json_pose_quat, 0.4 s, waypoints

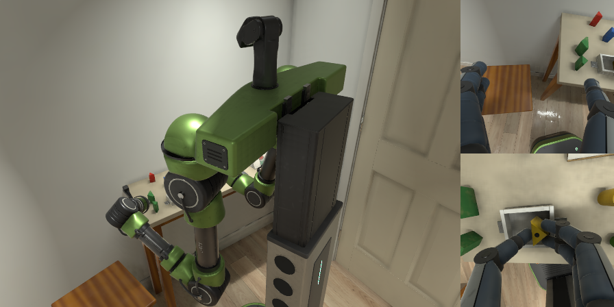R 576 -149 873, 23 6 -97, -31 -94 -13, 10, tips 0 -14 145, 12 13 146, -12 12 146. L 520 160 987, 74 -20 -65, -26 -97 0, 126, tips 0 75 145, 12 -74 147, -12 -74 147. Base. Camera -368 665 1791, 53 -68 -51, -80 -60 -3
{"right": {"position": [0.576, -0.149, 0.873], "rotation": [0.047, -0.979, 0.164, -0.108], "gripper": 0.010, "thumb": [0.000, -0.014, 0.145], "index": [0.012, 0.013, 0.146], "middle": [-0.012, 0.012, 0.146]}, "left": {"position": [0.520, 0.160, 0.987], "rotation": [0.055, 0.900, -0.117, 0.416], "gripper": 0.126, "thumb": [0.000, 0.075, 0.145], "index": [0.012, -0.074, 0.147], "middle": [-0.012, -0.074, 0.147]}, "base": [0.000, 0.000, 0.000]}

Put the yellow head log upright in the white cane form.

{"right": {"position": [0.576, -0.149, 0.871], "gripper": 0.008, "index": [0.012, 0.012, 0.146], "middle": [-0.012, 0.011, 0.146]}, "left": {"position": [0.521, 0.160, 0.987]}}
